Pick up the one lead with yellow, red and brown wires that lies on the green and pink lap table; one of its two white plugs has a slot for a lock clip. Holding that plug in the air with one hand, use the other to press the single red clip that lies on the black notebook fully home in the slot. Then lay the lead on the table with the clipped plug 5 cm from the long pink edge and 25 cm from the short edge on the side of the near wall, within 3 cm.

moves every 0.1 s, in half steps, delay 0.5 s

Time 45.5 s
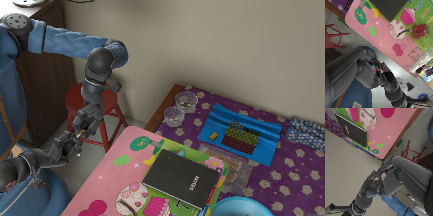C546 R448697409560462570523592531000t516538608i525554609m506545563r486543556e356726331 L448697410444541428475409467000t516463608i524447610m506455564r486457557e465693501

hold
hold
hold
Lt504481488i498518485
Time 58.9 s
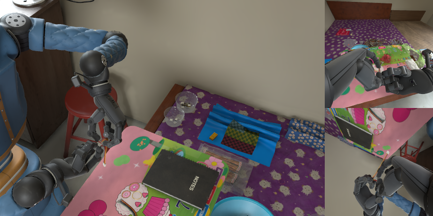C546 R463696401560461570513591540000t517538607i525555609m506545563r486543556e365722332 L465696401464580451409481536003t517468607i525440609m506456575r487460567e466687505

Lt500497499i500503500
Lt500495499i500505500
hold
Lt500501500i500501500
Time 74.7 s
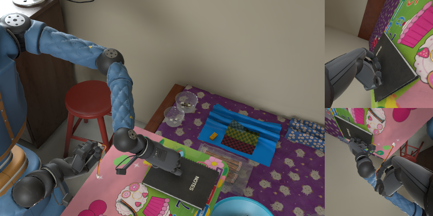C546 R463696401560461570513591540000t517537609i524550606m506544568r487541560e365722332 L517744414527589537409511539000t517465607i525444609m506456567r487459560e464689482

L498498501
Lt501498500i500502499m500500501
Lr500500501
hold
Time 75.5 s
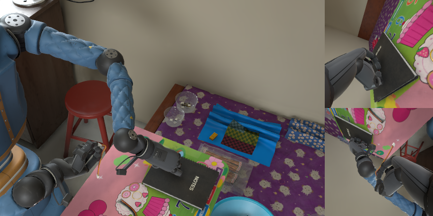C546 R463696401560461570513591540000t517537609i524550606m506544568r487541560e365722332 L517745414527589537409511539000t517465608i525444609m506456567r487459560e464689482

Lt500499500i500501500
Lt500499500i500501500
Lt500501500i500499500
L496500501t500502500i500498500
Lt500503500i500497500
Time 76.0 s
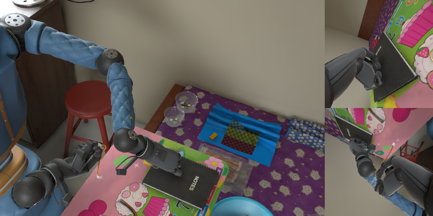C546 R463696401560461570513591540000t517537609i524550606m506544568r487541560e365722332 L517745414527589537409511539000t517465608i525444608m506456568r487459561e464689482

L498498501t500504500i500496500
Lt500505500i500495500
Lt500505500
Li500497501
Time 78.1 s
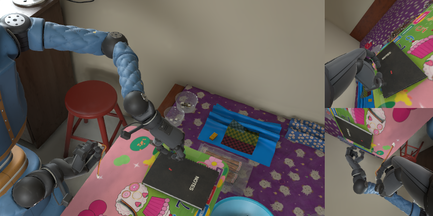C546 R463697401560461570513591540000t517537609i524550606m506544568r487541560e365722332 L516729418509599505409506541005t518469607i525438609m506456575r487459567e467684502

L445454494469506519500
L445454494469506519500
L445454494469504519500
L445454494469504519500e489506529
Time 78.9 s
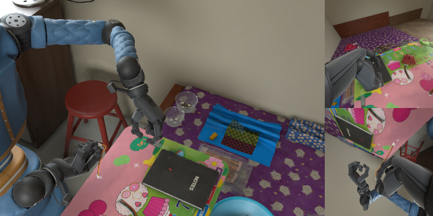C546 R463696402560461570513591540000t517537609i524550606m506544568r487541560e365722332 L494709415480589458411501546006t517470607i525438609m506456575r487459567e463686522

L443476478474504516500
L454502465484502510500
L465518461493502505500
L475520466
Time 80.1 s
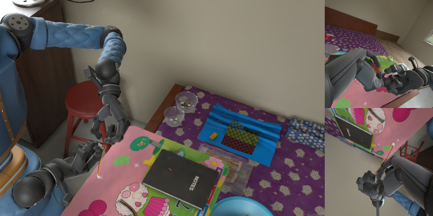C546 R463696401560461570513591540000t517537609i524550606m506544568r487541560e365723332 L466697403456555429415500552006t517470607i525438609m506456575r487459567e460695525

L493504492
hold
hold
hold
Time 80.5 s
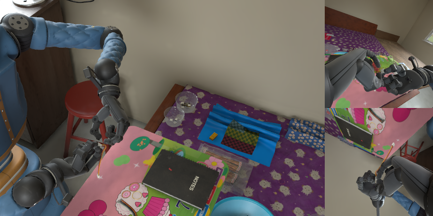C546 R463696402560461570513591540000t517537609i524550606m506544568r487541560e365723332 L466697403456555429415500552006t517470607i525438609m506456575r487459567e460695525

L498498501t500495500i499505500
hold
Li499505500
Lt500497500i499505500
Li500500499
Lt501501499i500502498
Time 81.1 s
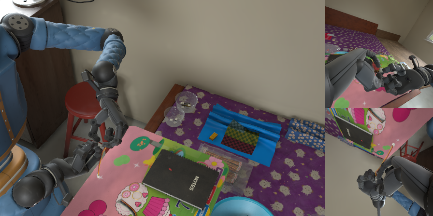C546 R463696401560461570513591540000t517537609i524550606m506544568r487541560e365723332 L465698401457556429414499551006t517470607i525438609m506456575r487459567e461696523

Lt501498498i500505497m500500498r500500498
Lt501495497i499508496m500500497r500500497
Lt501494497m500500497
Lt501492497i499508496m500500497r500500497
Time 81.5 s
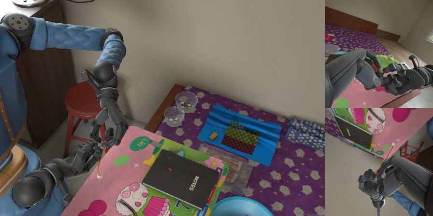C546 R463696401560461570513591540000t517537609i524550606m506544568r487541560e365723332 L465699401457556429414499551000t517465607i525443609m506456575r487459567e461696523

Lm500500497r500500497
Lm500500497r500500497
Lm500500497r500500497
hold
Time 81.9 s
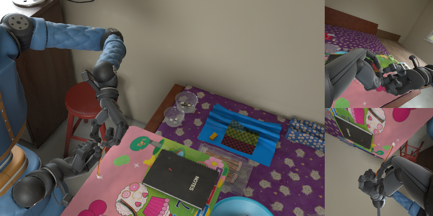C546 R463696402560461570513591540000t517537609i524550606m506544568r487541560e365723332 L465699401457556429414499551000t517466607i525444609m506456573r487459565e461696523

Lm500500497r500499497
hold
Rm500500501r500500501 Lm500500497r500499498
Rt501504497i500502501m500500502r500500502
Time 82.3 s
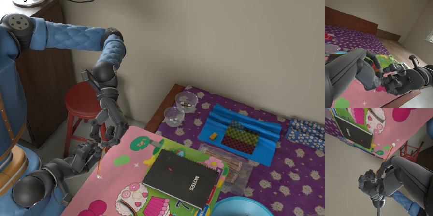C546 R463696401560461570513591540000t517537609i524550606m506544568r487541560e365723332 L465699401457556429414499551000t517466608i525444609m506456570r487459562e461696523

Rt501500498i501506502m500500505r500499504 Lm500499498r500499499
Rt501496499i501510503m500500506r500499505
Rt501495499i501510503r500499504
Ri500507502
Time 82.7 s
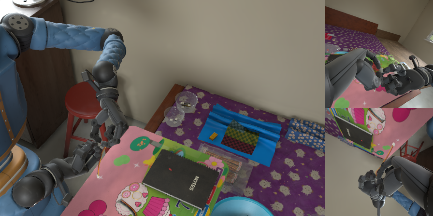C546 R463696401560461570513591540000t517537609i524550606m506544568r487541560e365723332 L465699401457556429414499551000t517466608i525444609m506456566r487458558e461696523

Ri500502500r500500501
hold
hold
Rt500501500
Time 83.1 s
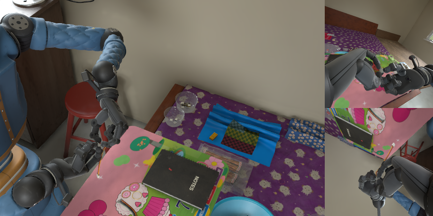C546 R463697401560461570513591540000t517535608i525557608m506543573r487540565e365723332 L465699401457556429414499551000t517466608i525444609m506455564r486457557e461696523

hold
R497498499
R495500498
R494502494
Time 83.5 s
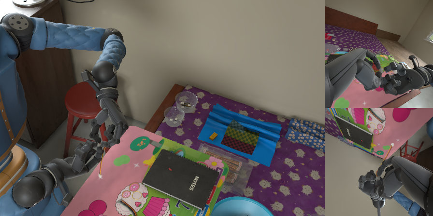C546 R463696401560461570513591540004t518532608i525561609m506544575r487540567e365723332 L465699401457556429414499551000t517466608i525444609m506455564r486457557e461696523

R492502490
R493506487504500499500 L500498500503500497500
R495510487506500498500 L504498499509500495500
R504508486497500503500 L511498496518502490500
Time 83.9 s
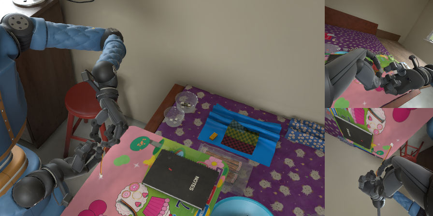C546 R463697401560461570513591540003t518533608i525561609m506544575r487540567e365723332 L465699401457556429414499551000t517466608i525444609m506455564r486457557e461696523

R510502486487500511500 L516500492524502485500e517466469
R516500486482502515500 L520498491528500484500
R517500488481502517500 L521498493528500484500
R518498490481502517500 L521500493528502484500
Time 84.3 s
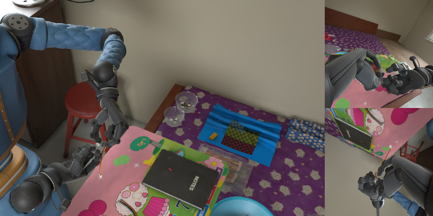C546 R462698399560459569513590541003t518533608i525561609m506544575r487540567e363723332 L466699401458558430414499551000t517466608i525444609m506455564r486457557e461696522

R518498491482500515500 L520500491528502484500
R519498493482500515500 L520500491528500484500
R521496495481500517500 L520500491528500482500
R521494495481498517500 L518500491528500482500
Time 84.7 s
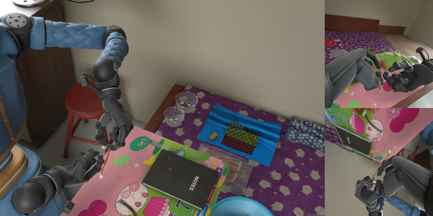C546 R465700396563471572506594532003t518533608i525561609m506544575r487540567e365719330 L470700400465574443415499552000t517466608i525444609m506455564r486457557e464689516

R520492495482498515500 L518500491528500484500
R512494498488500508500 L511498494518500490500
hold
hold
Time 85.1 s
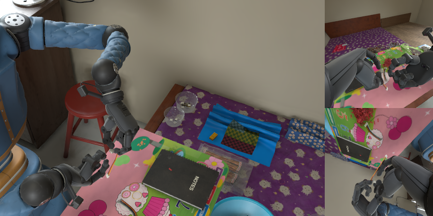C546 R470701394566490575494598519003t518533608i525561609m506544575r487540567e372711328 L476701398474589461415499553000t517466608i525444609m506455564r486457557e467682507

R497498503500500500500 L498498501500500500500
R498498501
hold
hold
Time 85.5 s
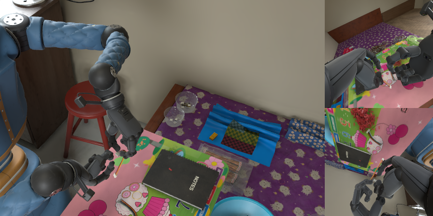C546 R474701392565504575484598508003t518533608i525561609m506544575r487540567e380703330 L479702397483596476415498553000t517466608i525444609m506455564r486457557e467677499

hold
hold
hold
R506498511498500501500
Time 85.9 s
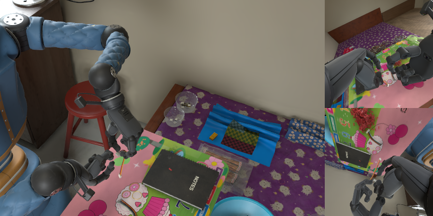C546 R474701393566504575484598508003t518533608i525561609m506544575r487540567e380703330 L479702397483596476415498553000t517466608i525444609m506455564r486457557e467677498

R512500521497500499500
R512500521497498497500
R508498512
R503498508
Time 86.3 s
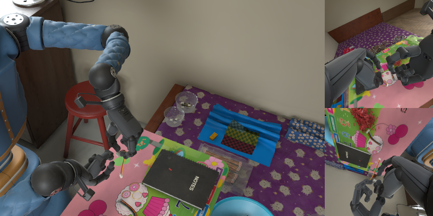C546 R474701393566504575484598508003t518533608i525561609m506544575r487540567e380703330 L479702397483596476415498553000t517466608i525444609m506455564r486457557e467677498

hold
hold
R498496501
hold
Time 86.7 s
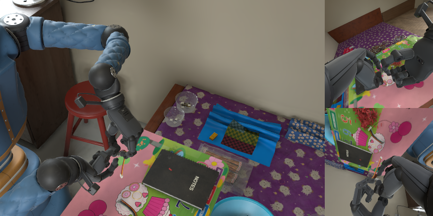C546 R476701396565505576485599506003t518533608i525561609m506544575r487540567e382702332 L479702397483596476415498553000t517466608i525444609m506455564r486457557e467677498

hold
Rt500504500i500495500
hold
Rt500504500i500495500
Rt500503500i500495500
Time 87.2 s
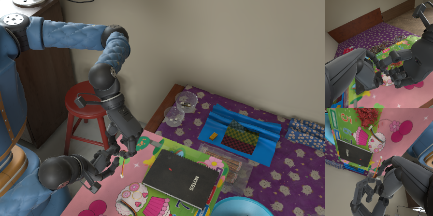C546 R477701397565505576485599506003t518533608i525561609m506544575r487540567e383702332 L479702397483596476415498553000t517466608i525444609m506455564r486457557e467677498

Rt500498500i500495500
Rt500500499i500499499
Rt500503498i500499498m500500499r500500499
Rt501505498i500499498m500500497r500500497
Ri500497499
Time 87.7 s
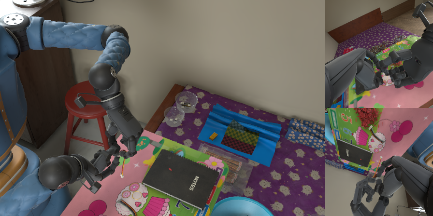C546 R477701397565505576485599506000t518536608i525556609m506544575r487540567e383702332 L479702397483596476415498553000t517466608i525444609m506455564r486457557e467677498

Rm500500497r500500497 Lt501492495i499507496
Ri500496498m500500497r500500497
Rt501505498i500496498m500500497r500500497
Ri500495497m500500497r500500497
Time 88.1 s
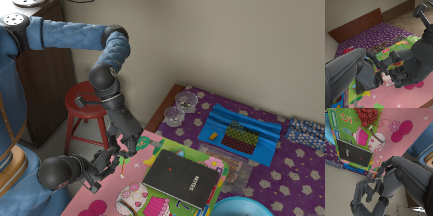C546 R477701397565505576485599506000t517536607i525554608m506544574r487540566e383702332 L479702397483596476415498552000t517466608i525444609m506455564r486457557e467677498

hold
Rt501506498m500500497r500501497
Lt501494497i499505498
Rm500500497 Lt500498499i500501499
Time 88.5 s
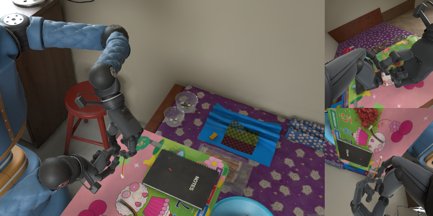C546 R477701397565505576485599506000t518537607i525554609m506544570r487540562e383702332 L479702397483596476415498552000t516466608i525444609m506455564r486457557e467677498

Rm500501498r500501499 Lt500501500i500499500
Lt500502500i500498500
Lt500503500i500498500
Lt500504500i500495500m500500502r500501501
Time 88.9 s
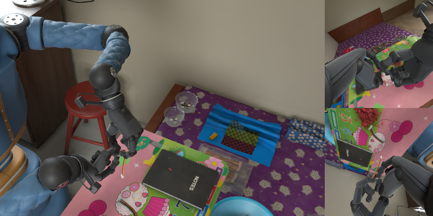C546 R477701397565505576485599506000t517537607i525554609m506544567r487541559e383702332 L479702397483596476415498552000t516466607i525444609m506455564r486457557e467677498

Lt501503500i501494500m500501505r500501505
Li500496500m500502507r500501505
Lm500501507r500501505
Lm500500506r500501505
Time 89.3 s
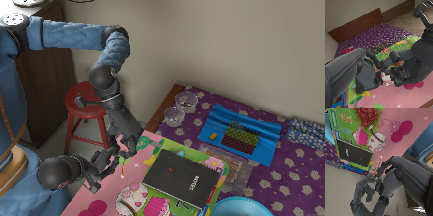C546 R477701397565505576485599506000t517537608i525554609m506545564r487542557e383702332 L479702397483596476415498553001t516466607i525443609m506455564r486457557e467677498

Lr500501504
hold
L499494503m500500501r500500501
L500480506r500500501
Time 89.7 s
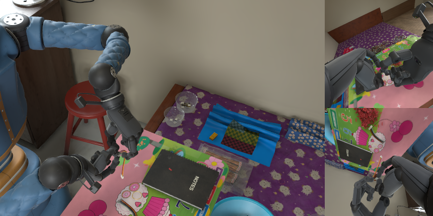C546 R477701397565505576485599506000t517537608i525554609m506545564r487542557e383702332 L479702397483596476415498553007t517470607i525437609m506456568r487459561e467677498

L505466509
L514460514501500497500e501476502
L527468522505500496500e501478508
L545508526508500493500e500500511
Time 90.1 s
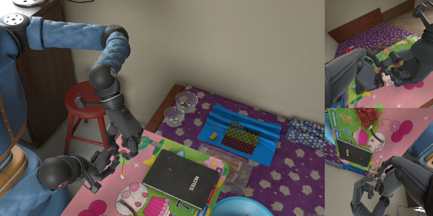C546 R477701397565505576485599506000t517537608i525554609m506545564r487542557e383702332 L479702397483596476415498553007t517470607i525437609m506456574r487460566e467677498

L562548527509500490500e500518511
L567568527511502490500
L567570527513500489500
L567570527513500489500
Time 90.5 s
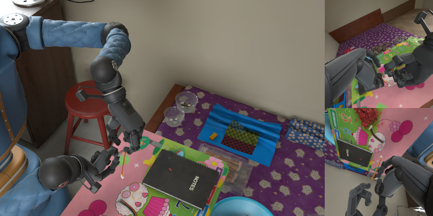C546 R477701397565505576485599506000t517537608i525554609m506545564r487542557e383702332 L481696399484596476415499553007t517470607i525437609m506457575r487460567e468673499

L567568527512500487500
L567570527512500487500
L562568525511500490500
L545570518507500491500e497524492
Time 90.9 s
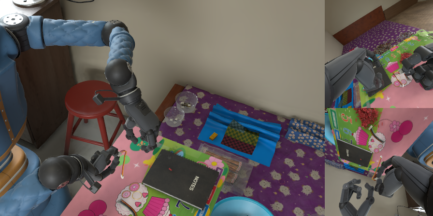C546 R477701397565505576485599506000t517537608i525554609m506545564r487542557e383702332 L494704405490598484415500553007t517470607i525437609m506457575r487460567e467675503

L526568512504500494500
L509556507
L498542501
L497520499
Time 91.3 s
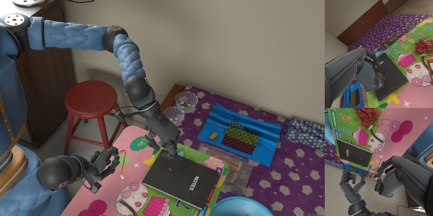C546 R477701397565505576485599506000t517537608i525554609m506545564r487542557e383702332 L510721411498600494415502553007t517470607i525437609m506457575r487460567e467681503

hold
hold
hold
hold
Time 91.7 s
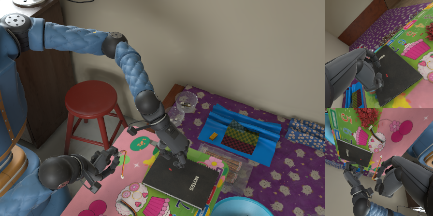C546 R477701397565505576485599506000t517537608i525554609m506545564r487542557e383702332 L518736414502600498416503554007t517470607i525437609m506457575r487460567e466687502

hold
hold
L498494501
hold
L498496501
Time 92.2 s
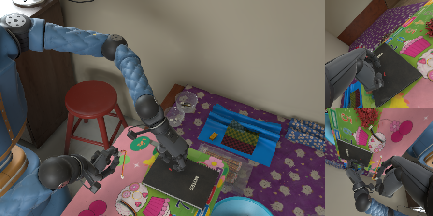C546 R477701397565505576485599506000t517537608i525554609m506545564r487542557e383702332 L518739414502600498416503553007t517470607i525437609m506457575r487460567e466688502

hold
L498502501
L496514501
L496524501
L498524501499500498500
L497518499
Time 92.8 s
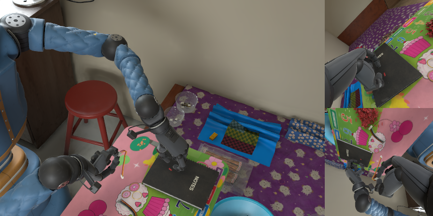C546 R477701397565505576485599506000t517537608i525554609m506545564r487542557e383702332 L518739414502600498416503553007t517470607i525437609m506457575r487460567e466688502

L496512499
L496510501
hold
hold
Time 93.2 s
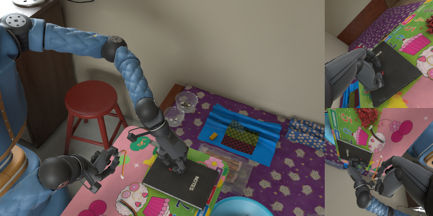C546 R477701397565505576485599506000t517537608i525554609m506545564r487542557e383702332 L518743414502600498416503553007t517470607i525437609m506457575r487460567e466690502

hold
Li500501500
Lt500496501i499506500
hold
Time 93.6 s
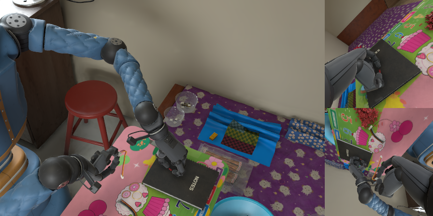C546 R477701397565505576485599506000t517537608i525554609m506545564r487542557e383702332 L517746414503600497416504553007t517470607i525437609m506457575r487460567e465692502

L498500501i499506499
Lt500497500i499506499
Li499505500
Lt500501500i500502500
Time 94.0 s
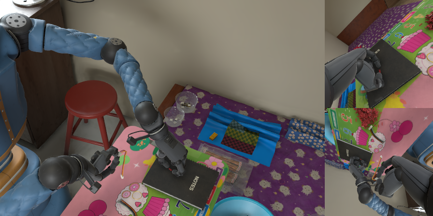C546 R477701397565505576485599506000t517537608i525554609m506545564r487542557e383702332 L517746414503600497416504553006t517470607i525438609m506457575r487460567e465692502

L498500501t500500499i500502498
L498500501t501497498i500504497m500500497r500500497
Lt501495498i500505497
Lm500500497r500500497
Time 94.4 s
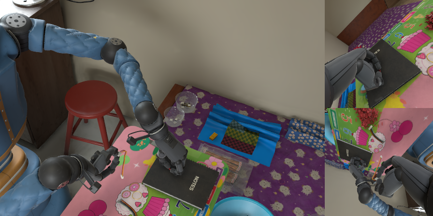C546 R477701397565505576485599506000t517537608i525554609m506545564r487542557e383702332 L517746414503600497416504553000t517466608i525445609m506457575r487460567e465692502

Lt501493498i500506497m500500497r500500497
L498500501m500500497r500500497
Lt501494498m500500497r500500497
hold
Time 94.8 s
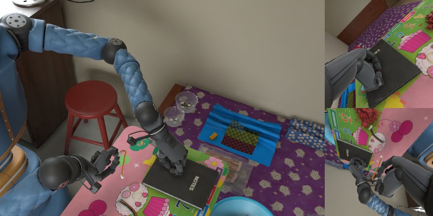C546 R477701397565505576485599506000t517537608i525554609m506545564r487542557e383702332 L518746414503600497416504553000t517467607i525446609m506456573r487460565e465692502

L498500501m500500497r500500497
hold
hold
L498488501m500499498r500499499
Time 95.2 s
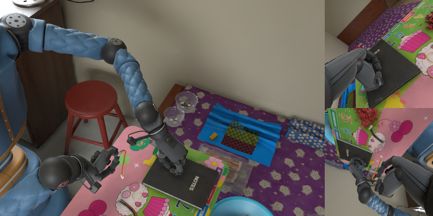C546 R477701397565505576485599506000t517537608i525554609m506545564r487542557e383702332 L518746414503600497416504553000t517467607i525446609m506456569r487460561e465692502

R496496501 L498472501
R492494503501500497500 L498454501
R492494503 L496444501m500499499r500499499
R495496504501498497500 L492430501493500505500
R495494504 L484422503485500512500
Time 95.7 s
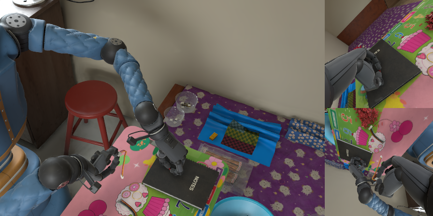C546 R477701397565505576485599506000t517537608i525554609m506545564r487542557e383702332 L518746414503600497416504553000t517467607i525446609m506456566r487460558e465692502

R495494504 L477432506478500516500
R494494502501500497500 L472448506473500520500e498492530
R493496505501498497500 L472460506472500523500
R493496505501498497500 L472462506472500523500
